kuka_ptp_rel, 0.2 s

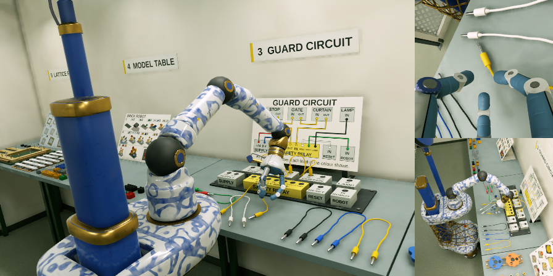R joints -7 60 -22 79 9 83 -20, 443 -78 805, -65 -5 -75, 75 6 -66, 32, tips 0 -24 146, 20 12 146, -21 12 147. Torso joints 500. Base. Camera -553 -697 1322, 73 64 -24, 63 -77 -12

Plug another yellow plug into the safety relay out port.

PTP_REL {A1 0.11, A2 6.16, A3 0.67, A4 -8.98, A5 -2.55, A6 8.34, A7 -0.82}
GRIP(32.5)
